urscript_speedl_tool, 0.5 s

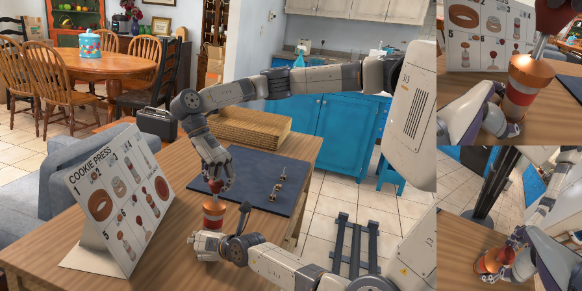R 30 443 810, 1 100 1, 79 0 -62, 49, tips 15 15 124, 24 78 125, 7 79 125, -10 41 63, -21 39 58. L 31 638 803, 11 67 74, 99 0 -14, 58, tips 15 -10 124, 24 -84 125, 6 -84 125, -11 -43 56, -22 -42 51. Base. Camera 656, 3 38 92, 100 -8 0

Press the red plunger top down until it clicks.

speedl(in_tool([0.001, 0.001, -0.040, 0.00, 0.00, 0.00]), a=5) # right
rq_move(128) # right
set_thumb([0.000, 0.002, 0.000]) # right
set_index([0.000, 0.000, 0.000]) # right
set_middle([0.000, 0.000, 0.000]) # right
set_ring([0.000, -0.001, 0.003]) # right
set_little([0.000, -0.001, 0.003]) # right
speedl(in_tool([0.000, 0.000, 0.000, 0.00, 0.00, 0.00]), a=5) # left
rq_move(140) # left
set_thumb([0.000, 0.000, 0.000]) # left
set_index([0.000, 0.000, 0.000]) # left
set_middle([0.000, 0.000, 0.000]) # left
set_ring([0.000, 0.000, 0.000]) # left
set_little([0.000, 0.000, 0.000]) # left
set_base([0.000, 0.000, 0.000])
